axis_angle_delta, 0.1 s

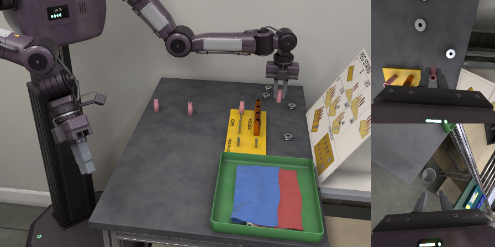R 574 -192 1003, 53 0 -85, 85 0 53, 31. L 471 613 900, 0 0 -100, 75 66 1, 17. Base. Camera 1357 -510 1604, -68 53 -51, 62 79 -1

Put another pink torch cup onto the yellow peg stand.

right position: 0.0 0.0 0.0; rotation: 1.00 -0.03 0.03 0.1
left position: 0.0 0.0 1.7; rotation: -0.35 0.94 0.01 0.1; gripper: 1.3
